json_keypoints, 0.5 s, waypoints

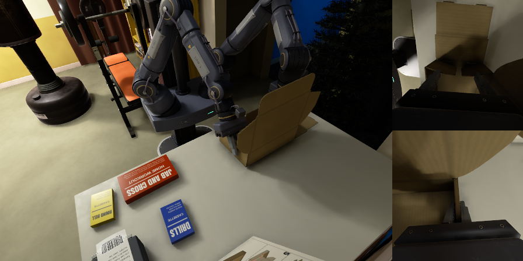R 523 -19 41, 56 -3 -83, 8 -99 9, 12. L 476 206 82, -2 -1 -100, 100 7 -2, 82. Base. Camera 905 -318 611, -67 26 -69, 44 89 -9
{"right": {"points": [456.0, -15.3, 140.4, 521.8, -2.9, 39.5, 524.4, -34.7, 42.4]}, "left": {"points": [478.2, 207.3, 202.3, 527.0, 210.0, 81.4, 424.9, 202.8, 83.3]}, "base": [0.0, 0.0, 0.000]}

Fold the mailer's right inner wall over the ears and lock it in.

{"right": {"points": [455.9, -13.6, 120.4, 521.6, -7.0, 19.1, 523.8, -36.1, 23.0]}, "left": {"points": [476.9, 209.0, 187.2, 525.7, 212.0, 65.8, 421.7, 204.9, 68.6]}, "base": [0.0, 0.1, 0.000]}
